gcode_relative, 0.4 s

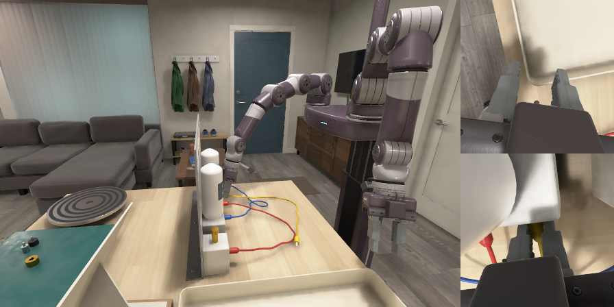R 563 79 58, 24 12 -96, 2 -99 -12, 15. L 226 556 158, 13 33 -94, 94 -34 1, 38. Base. Camera 633 938 540, -10 -94 -33, -99 11 -1

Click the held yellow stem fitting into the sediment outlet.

T1 G91 G1 X-5.8 Y0.0 Z-0.8 A0.0 B2.2 C-0.2 S0.0
T2 G91 G1 X2.6 Y-0.2 Z-0.5
M100 (base) 0.5 0.0 0.0
